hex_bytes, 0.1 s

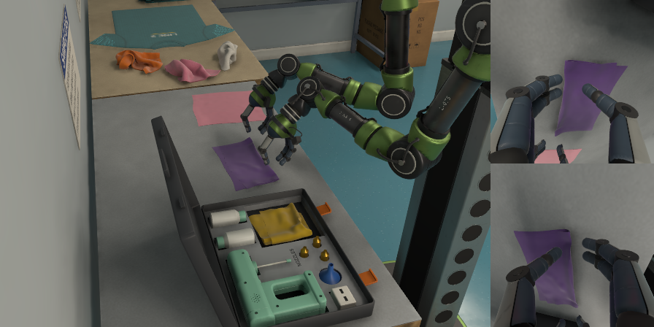R 35 826 1445, -19 98 -4, 92 19 35, 30, tips 0 -24 145, 12 23 146, -12 23 147. L 87 820 1244, -18 98 0, -89 -16 -43, 30, tips 0 24 145, 12 -23 146, -12 -23 146. Base. Camera 884, 0 56 83, 100 0 0

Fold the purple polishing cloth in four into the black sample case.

8047F77FE800800800C288008008008008008008008008007FD8117FE8207B972EC43800800800800800800800800800800800800
